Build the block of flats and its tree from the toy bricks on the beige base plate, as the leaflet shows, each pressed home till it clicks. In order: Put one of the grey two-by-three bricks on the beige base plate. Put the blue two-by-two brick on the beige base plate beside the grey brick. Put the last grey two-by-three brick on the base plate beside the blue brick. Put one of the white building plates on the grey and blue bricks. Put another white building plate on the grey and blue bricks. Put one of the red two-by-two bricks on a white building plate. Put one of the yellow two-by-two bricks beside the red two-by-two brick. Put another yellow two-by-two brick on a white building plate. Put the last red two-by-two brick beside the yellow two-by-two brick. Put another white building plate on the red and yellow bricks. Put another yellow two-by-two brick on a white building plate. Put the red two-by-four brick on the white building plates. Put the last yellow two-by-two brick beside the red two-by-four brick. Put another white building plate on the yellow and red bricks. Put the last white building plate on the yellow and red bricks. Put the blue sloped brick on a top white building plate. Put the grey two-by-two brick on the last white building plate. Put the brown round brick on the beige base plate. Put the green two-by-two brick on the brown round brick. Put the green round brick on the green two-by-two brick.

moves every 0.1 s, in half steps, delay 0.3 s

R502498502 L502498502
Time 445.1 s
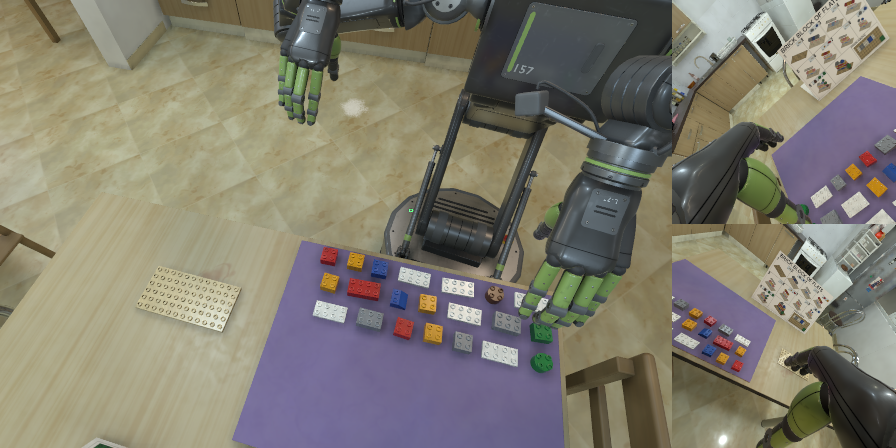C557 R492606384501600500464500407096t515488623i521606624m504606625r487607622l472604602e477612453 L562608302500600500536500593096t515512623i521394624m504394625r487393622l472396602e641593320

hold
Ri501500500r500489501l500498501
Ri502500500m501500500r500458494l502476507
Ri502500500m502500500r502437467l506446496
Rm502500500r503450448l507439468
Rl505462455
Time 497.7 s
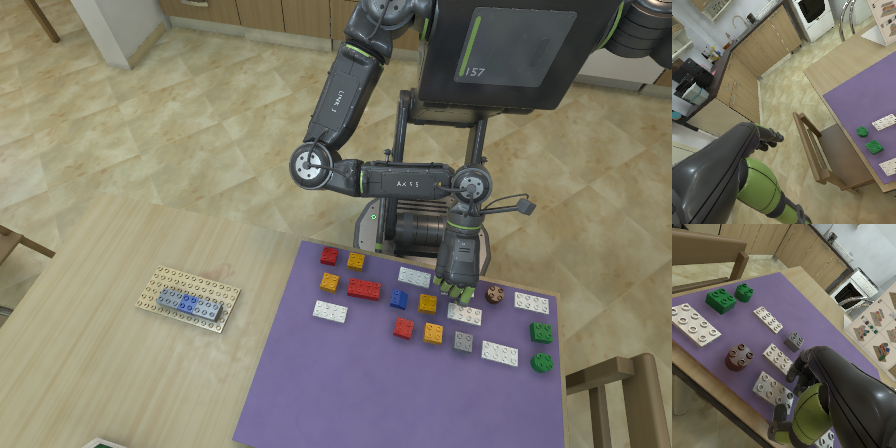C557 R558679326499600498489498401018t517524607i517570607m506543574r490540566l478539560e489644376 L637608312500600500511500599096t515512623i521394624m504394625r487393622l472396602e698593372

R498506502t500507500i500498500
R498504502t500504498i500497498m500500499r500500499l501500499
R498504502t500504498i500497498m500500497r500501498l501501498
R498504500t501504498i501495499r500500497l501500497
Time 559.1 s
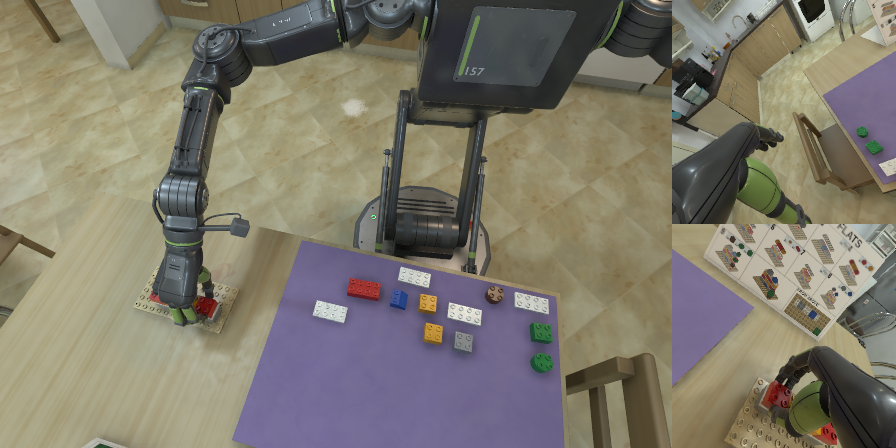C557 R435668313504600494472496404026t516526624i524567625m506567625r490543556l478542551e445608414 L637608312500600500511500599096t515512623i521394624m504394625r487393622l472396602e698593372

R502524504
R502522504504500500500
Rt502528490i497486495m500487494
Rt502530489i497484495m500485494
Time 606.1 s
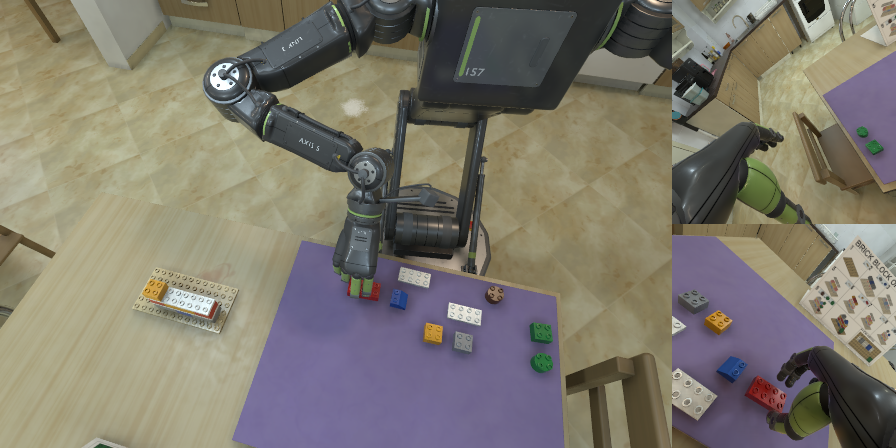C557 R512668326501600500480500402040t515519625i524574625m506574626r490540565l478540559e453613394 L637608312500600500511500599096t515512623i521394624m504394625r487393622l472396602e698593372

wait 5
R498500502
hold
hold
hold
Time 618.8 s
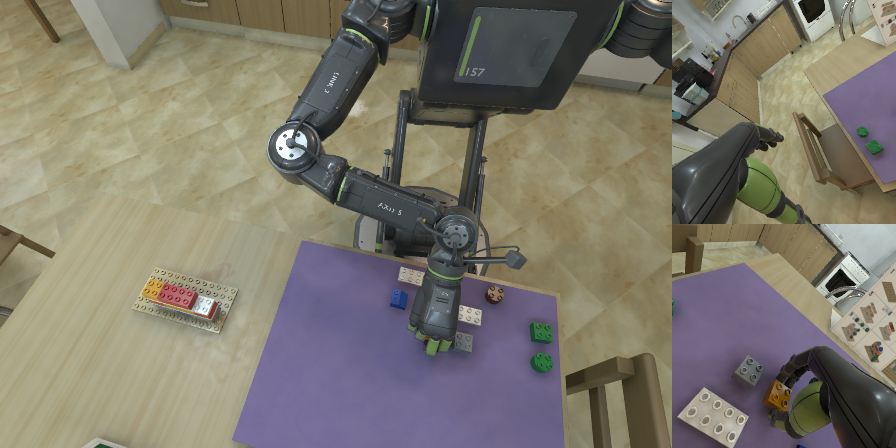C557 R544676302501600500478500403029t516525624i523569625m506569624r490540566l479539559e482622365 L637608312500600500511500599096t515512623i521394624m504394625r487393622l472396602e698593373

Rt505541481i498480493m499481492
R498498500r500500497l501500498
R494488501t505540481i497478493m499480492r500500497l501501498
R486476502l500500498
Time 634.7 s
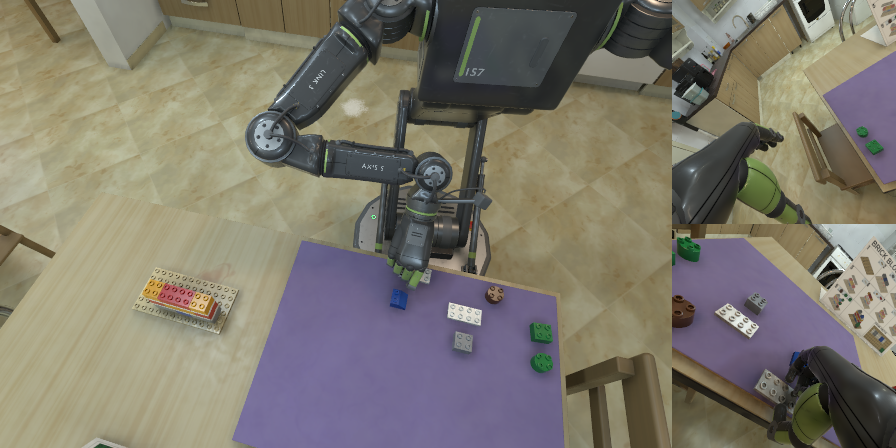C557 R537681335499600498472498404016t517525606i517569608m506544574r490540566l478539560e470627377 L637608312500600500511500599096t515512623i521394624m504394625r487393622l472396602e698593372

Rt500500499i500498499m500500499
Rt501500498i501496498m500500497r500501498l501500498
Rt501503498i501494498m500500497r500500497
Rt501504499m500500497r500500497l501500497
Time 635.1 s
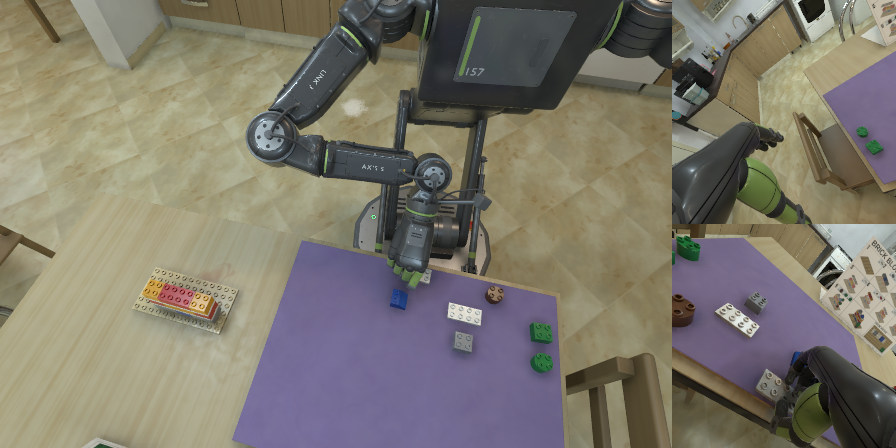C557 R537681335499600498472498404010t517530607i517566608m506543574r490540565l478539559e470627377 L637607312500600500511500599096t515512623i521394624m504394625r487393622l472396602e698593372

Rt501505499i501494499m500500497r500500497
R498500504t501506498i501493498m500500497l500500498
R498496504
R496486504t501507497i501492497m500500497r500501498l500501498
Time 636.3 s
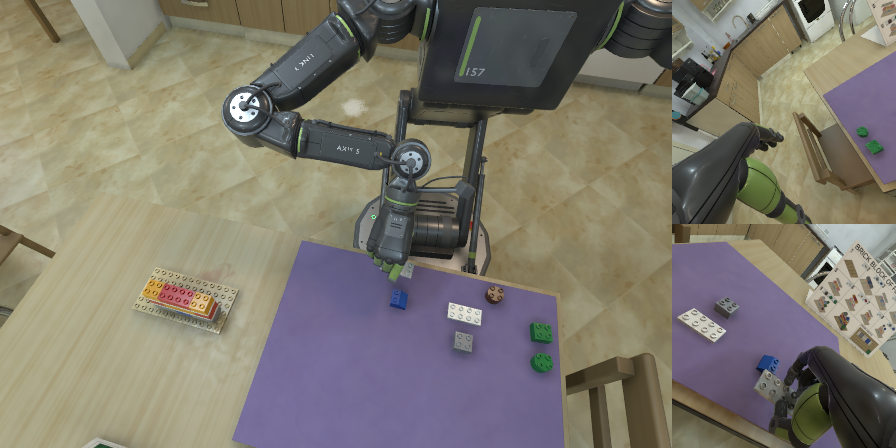C557 R523670333499600498473497404011t518529606i518565608m506544564r490542558l478541552e458617386 L637608312500600500511500599096t515512623i521394624m504394625r487393622l472396602e698593372

R398486488500498498500
R398486488
R396486488
R396486488
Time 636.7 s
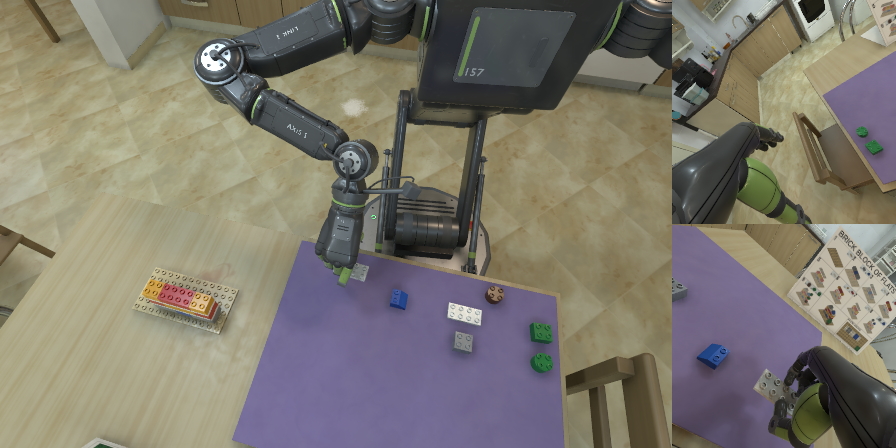C557 R500667330500600497474497403011t518529607i518564608m506545563r490542556l478542551e447607403 L637607312500600500511500599096t515512623i521394624m504394625r487393622l472396602e698593372

R398486488498498498500
R398486486
R398486486
R398486488
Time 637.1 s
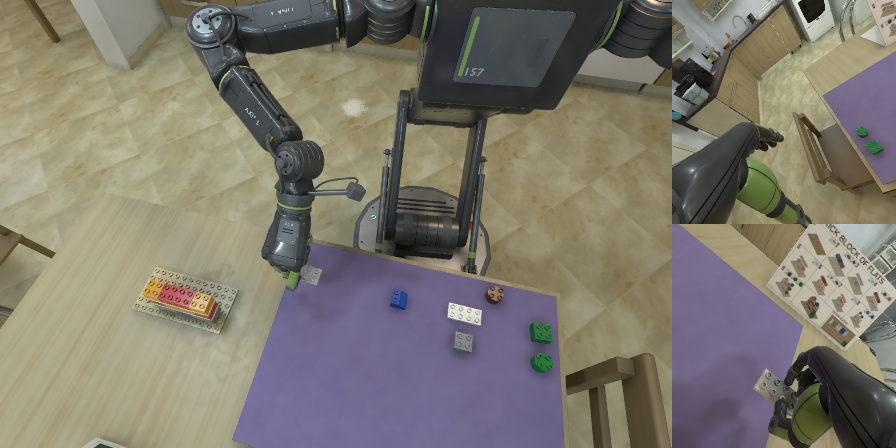C557 R477664327501600497475497403011t518529607i518564608m506545563r490542556l478542551e444600417 L637607312500600500511500599096t515512623i521394624m504394625r487393622l472396602e698593372

R398486488500498500500
R398484486
R400484486498498498500
R400486488
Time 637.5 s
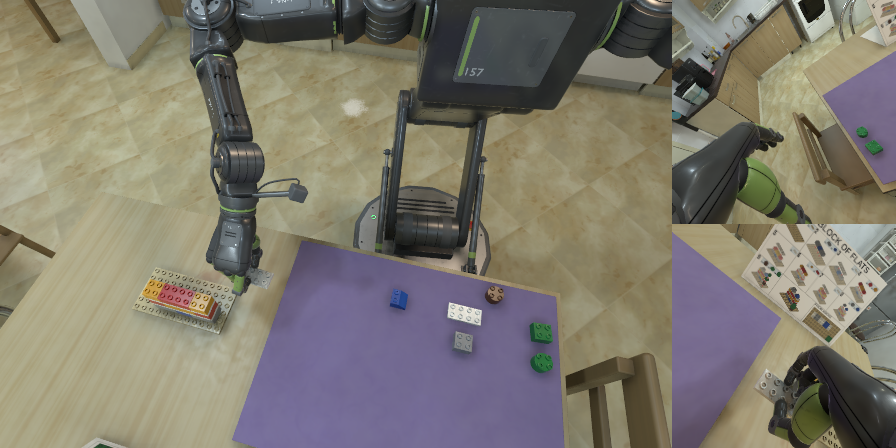C557 R454661324502600496476496403011t518529607i518564608m506545563r490542556l478542551e443597423 L637607312500600500511500599096t515512623i521394624m504394625r487393622l472396602e698593372

R402486487500498500500
R408486489e502500468
R428492490e504502469
R449496494
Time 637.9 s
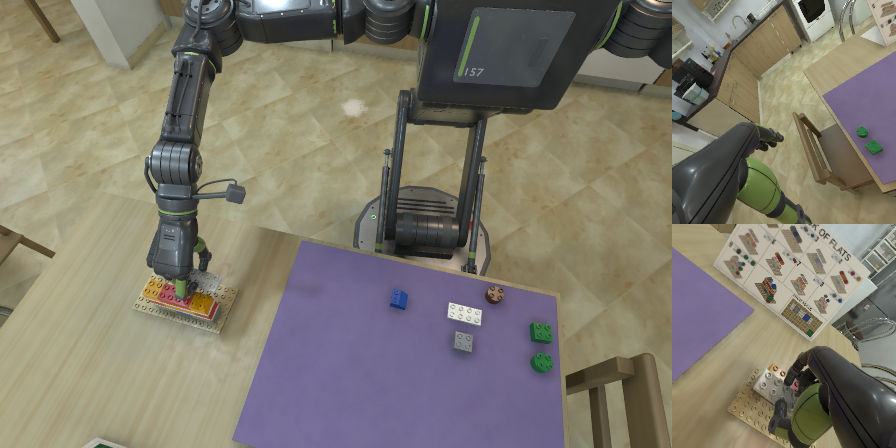C557 R431658321503600495477496403011t518529607i518564608m506545563r490542556l478542551e443597421 L637607312500600500511500599096t515512623i521394624m504394625r487393622l472396602e698593372

R474506499
R490504501498500500500t499511495r499501499
hold
hold
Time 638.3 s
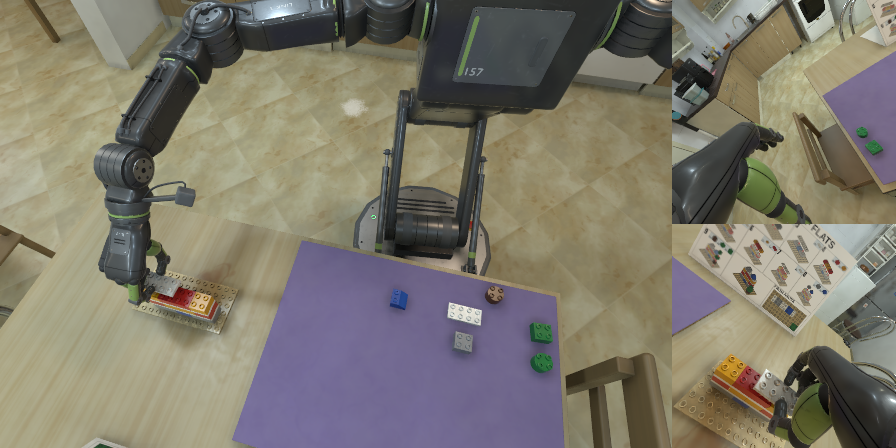C557 R415657319504600495477496403011t518529607i518564608m506545563r490542556l478542551e444599415 L637607312500600500511500599096t515512623i521394624m504394625r487393622l472396602e698593372

hold
hold
hold
R504496500
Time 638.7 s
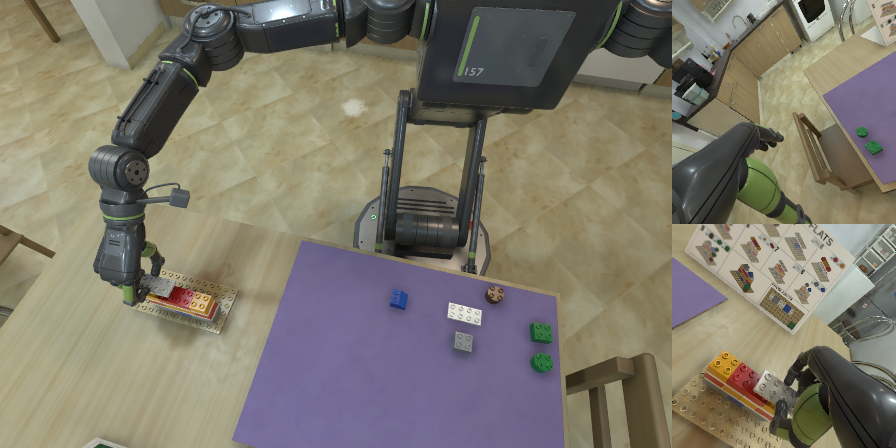C557 R413658319504600494477495403011t517529607i517565608m506545563r490543556l478542551e444599414 L637607312500600500511500599096t515512623i521394624m504394625r487393622l472396602e698593372

R506496501
hold
R502496502
hold
hold
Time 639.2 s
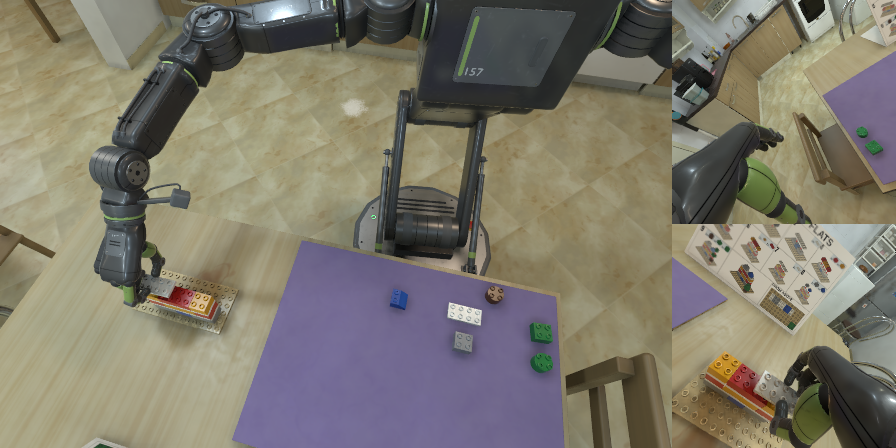C557 R414658318504600494477495403011t517529607i517565608m506545563r490543556l478542551e444599414 L637607312500600500511500599096t515512623i521394624m504394625r487393622l472396602e698593372

R500506500500502502500
R500516500500504502500
R502516500500504500500
R502508500
R502502502
R500500504
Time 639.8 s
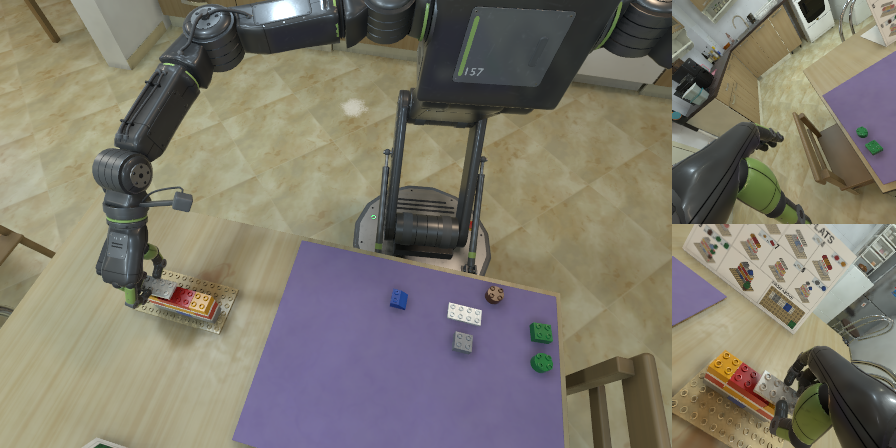C557 R414660318503600494476495403011t517529607i517565608m506545563r490543556l478542551e444600414 L637607312500600500511500599096t515512623i521394624m504394625r487393622l472396602e698593372

R502498504
R502498504
R502498500
R502498498
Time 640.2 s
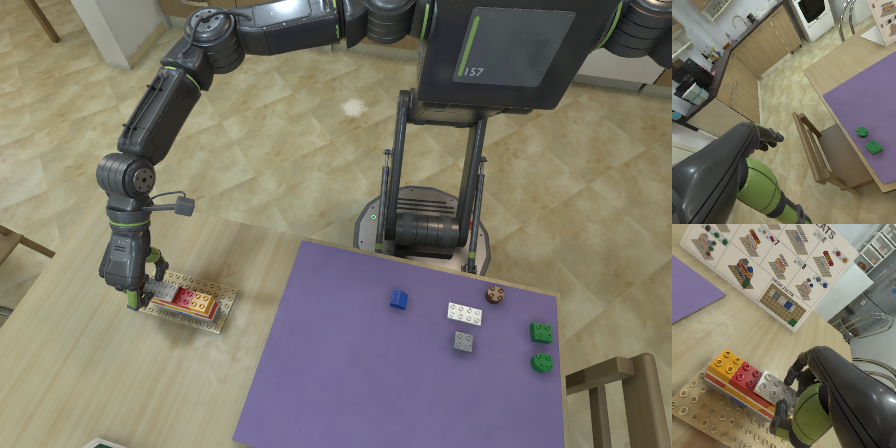C557 R414661318503600494475495403011t517529607i517565608m506545563r490543556l478542551e444600413 L637607312500600500511500599096t515512623i521394624m504394625r487393622l472396602e698593372

R500498500
R496498504
R498500504
R502502502
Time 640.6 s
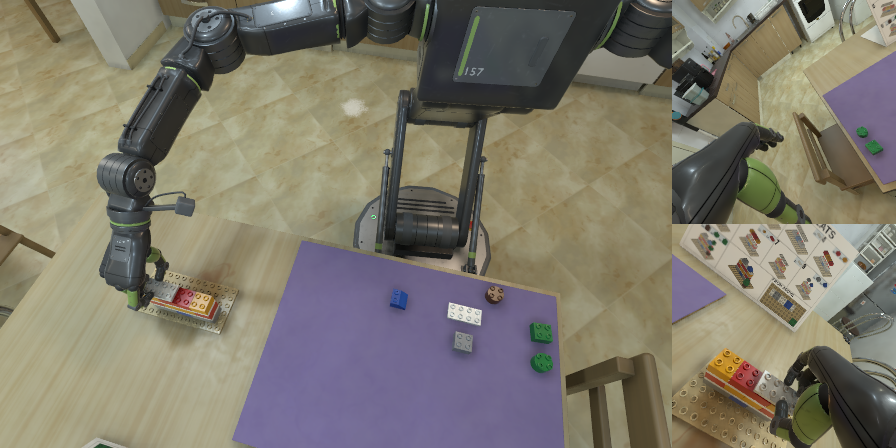C557 R414662318503600494475495403011t517529607i517565608m506545563r490543556l478542551e444600413 L637607312500600500511500599096t515512623i521394624m504394625r487393622l472396602e698593372

R504508502
R502514502502500500500
R502520502t501510496
R502526502
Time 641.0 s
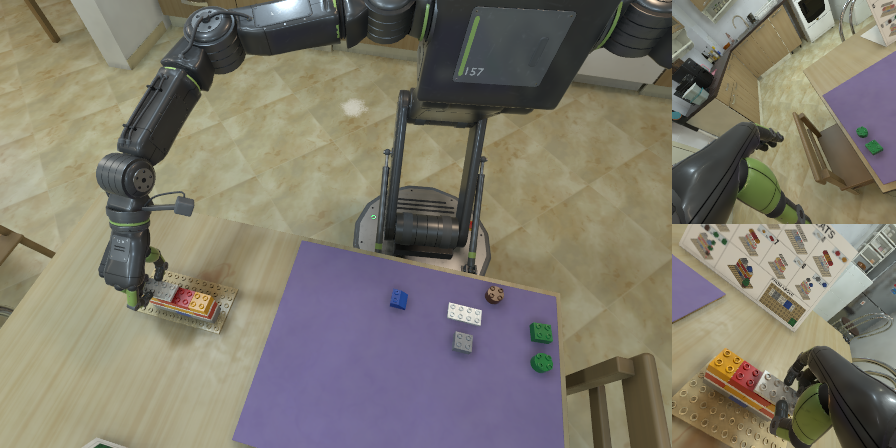C557 R414662318503600494475495403011t517529607i517565608m506545563r490543556l478542551e444600413 L637607312500600500511500599096t515512623i521394624m504394625r487393622l472396602e698593372

R504530502
R504534504
R504540502
R502544502506498499500
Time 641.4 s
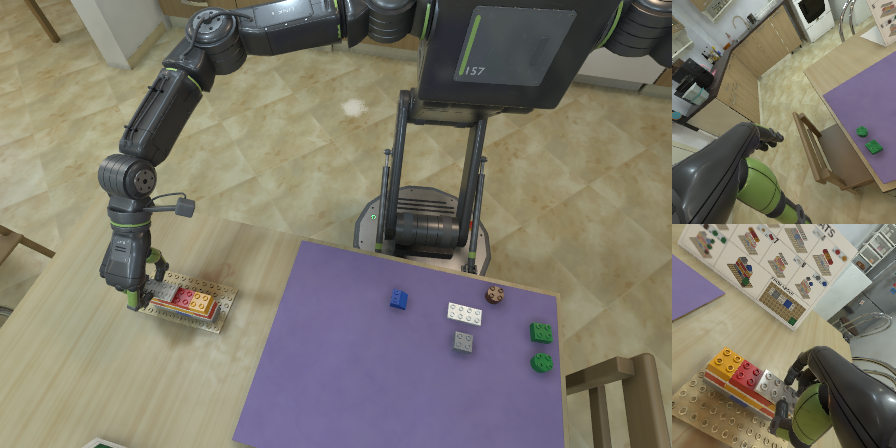C557 R413662318503600494474495403011t517529606i518565607m506545563r490543556l478542551e444601413 L637607313500600499511501599096t515512623i521394624m504394625r487393622l472396602e698593372

R502544502
hold
hold
R502526502t501507499i501491498
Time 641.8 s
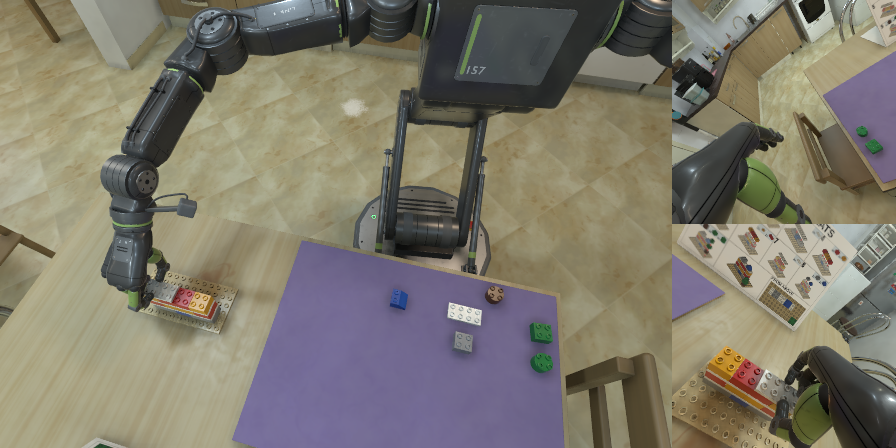C557 R414663318503600493474494404011t517529604i518566606m506545563r490543556l478542551e444602412 L638607313500600499511501599096t515512623i521394624m504394625r487393622l472396602e698593372

R502512502t500503500i500497500
R504504502502500500500t500499500i500501500
R504498502498500500500t500497500i500503500
R504496502t499494500i499505500
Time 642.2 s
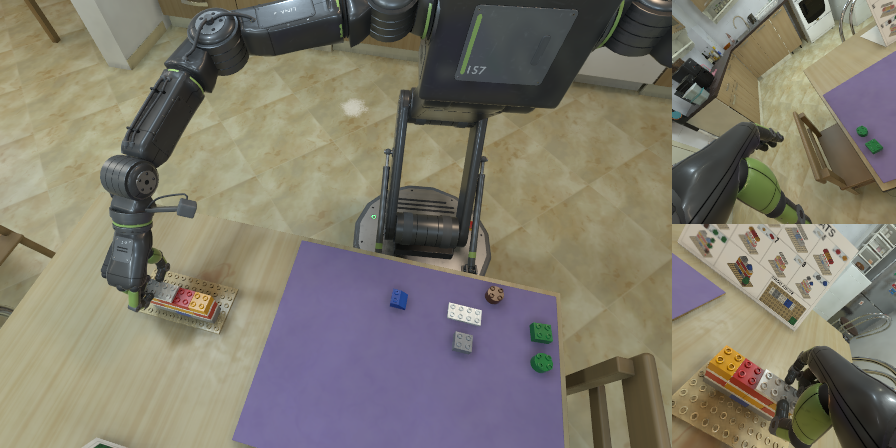C557 R414663318503600494475495403011t517529605i518566606m506545563r490543556l478542551e445601412 L638607313500600499511501599096t515512623i521394624m504394625r487393622l472396602e698593372

R502492502t500492501i499507501m500499505r500498504l500498504
R504480502t500495501m500498507r500499503l500499503
R508468501t500495501i499506501m500498508r500498507l501498506
R534462500500500502500t499490509i498514513m500500506r500500504l501500503
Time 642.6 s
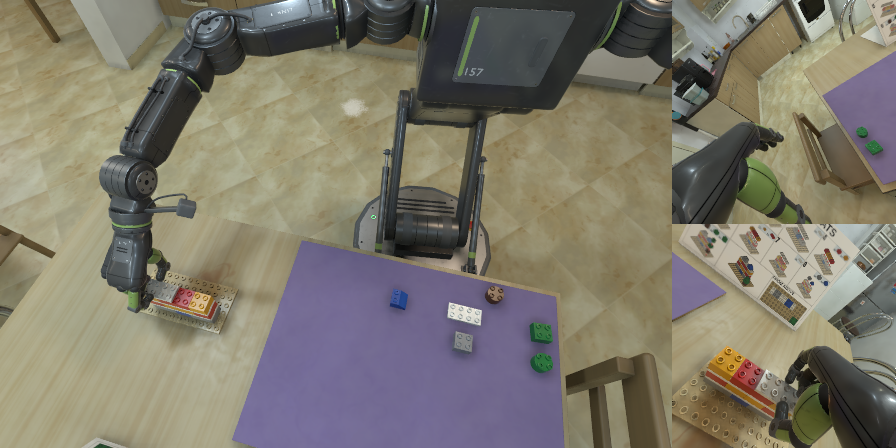C557 R414663318503600494475495403016t516526605i517568606m506545563r490543556l478542551e444601413 L637607312500600500511500599096t515512623i521394624m504394625r487393622l472396602e698593372

R564462500t499485516i499516518m500501504r500500504l500500503
R591478501t499485516r500500502l500500502
R605498500t501491509i500506505r500500502
R611508499502502500500t501495503m500500501
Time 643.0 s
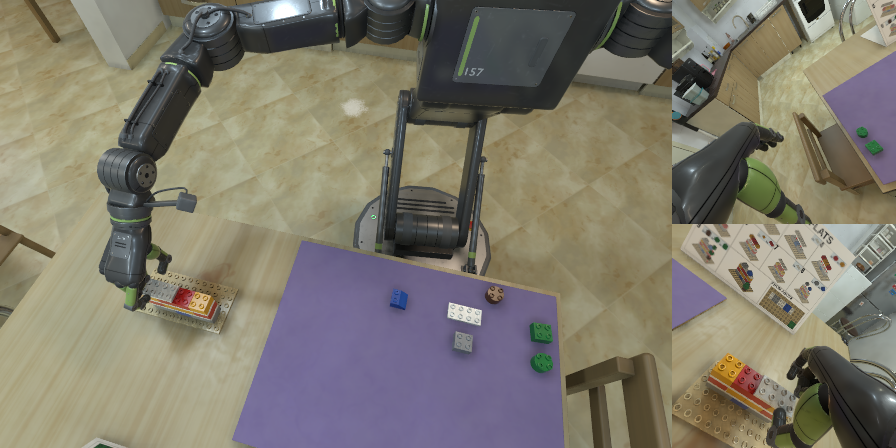C557 R417658318503600494475495403028t516518608i516578611m506543572r490541562l478540556e444599415 L637607312500600500511500599096t515512623i521394624m504394625r487393622l472396602e698593372

R611508499t500498501r500499501l501500501
R611506499500500500500r500499501e500498486
R611506499t499499500
R611506499500500500500r500500501l500499501
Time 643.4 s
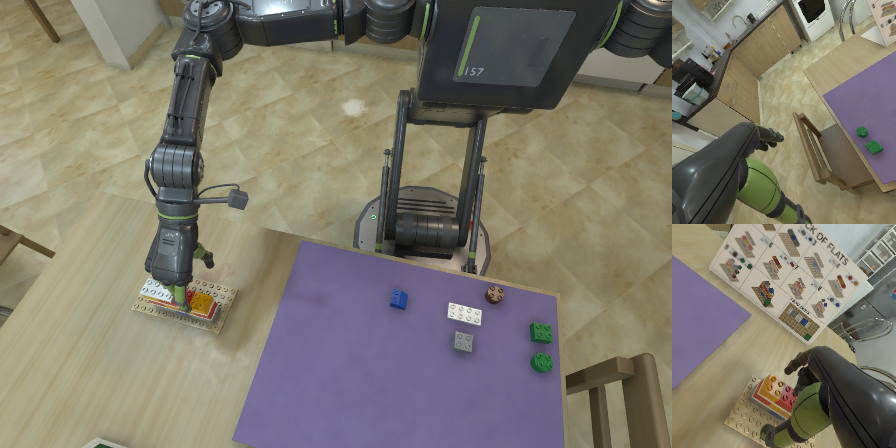C557 R442657318502600495474496403051t516502624i515592625m506544574r490541565l478540558e443598419 L637607312500600500511500599096t515512623i521394624m504394625r487393622l472396602e698593372

R611508501502500500500
R611508499
R611508499
R611508499502500502500
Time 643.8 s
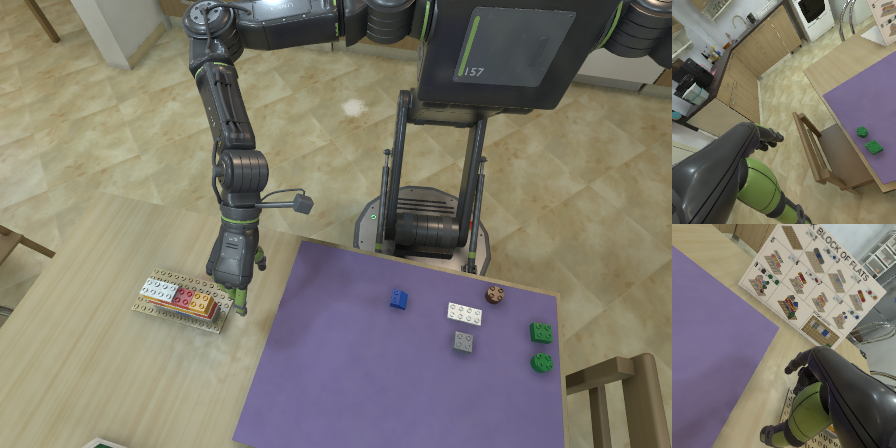C557 R463659317501600495475496403052t515501624i515593625m506544574r490540566l479539559e444599415 L637607312500600500511500599096t515512623i521394624m504394625r487393622l472396602e698593372

R609508499e526522430
R609506499e532520428
R611506499e538522425
R611508501
